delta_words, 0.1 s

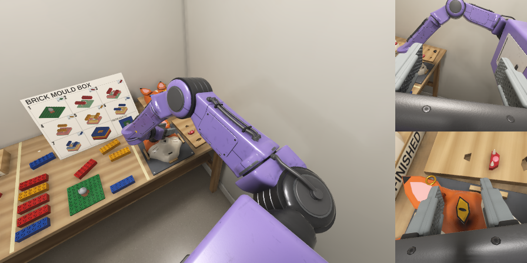R -143 603 564, 46 58 67, 82 0 -57, 48. L -381 193 -61, 71 7 70, 70 1 -71, 94. Base. Head -45 48. Camera 701, 0 74 67, 100 0 0

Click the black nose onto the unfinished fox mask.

R right 47 up 19 away 12 tipnear 2 cw 5 tipleft 1 open 6 L right 1 B500500500
